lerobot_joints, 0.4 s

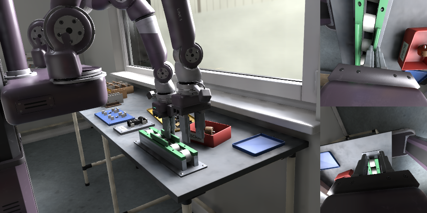R joints 14 13 57 101 0 10 -105, 327 -257 140, 0 0 -100, -100 0 0, 36. L joints -37 50 28 87 0 15 -53, 370 -43 70, 0 0 -100, 100 1 0, 7. Torso joints 776. Base. Camera -75 -867 434, 44 86 -27, 87 -47 -10
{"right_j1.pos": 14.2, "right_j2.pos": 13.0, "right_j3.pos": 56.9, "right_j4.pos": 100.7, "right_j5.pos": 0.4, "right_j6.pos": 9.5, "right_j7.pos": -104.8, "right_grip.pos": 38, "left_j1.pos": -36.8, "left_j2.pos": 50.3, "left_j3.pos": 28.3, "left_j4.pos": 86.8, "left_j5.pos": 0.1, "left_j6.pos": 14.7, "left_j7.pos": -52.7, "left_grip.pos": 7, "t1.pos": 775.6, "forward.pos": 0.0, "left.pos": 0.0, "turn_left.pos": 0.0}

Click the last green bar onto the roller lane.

{"right_j1.pos": 14.1, "right_j2.pos": 13.2, "right_j3.pos": 56.7, "right_j4.pos": 100.4, "right_j5.pos": 0.4, "right_j6.pos": 9.9, "right_j7.pos": -104.7, "right_grip.pos": 38, "left_j1.pos": -36.7, "left_j2.pos": 52.6, "left_j3.pos": 28.5, "left_j4.pos": 85.1, "left_j5.pos": 0.2, "left_j6.pos": 14.1, "left_j7.pos": -53.0, "left_grip.pos": 0, "t1.pos": 774.5, "forward.pos": 0.0, "left.pos": 0.0, "turn_left.pos": 0.0}
